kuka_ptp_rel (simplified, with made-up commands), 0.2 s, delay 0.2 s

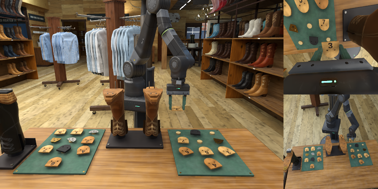R joints -59 36 101 0 43 45, 334 331 870, 0 0 -100, 24 -97 0, 56. Torso joints 436. Base. Camera 1266 435 1209, -92 -29 -28, -30 95 -1

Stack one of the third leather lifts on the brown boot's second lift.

PTP_REL {A1 1.22, A2 -4.81, A3 -2.06, A4 0.04, A5 6.71, A6 -2.26}
GRIP(45.7)
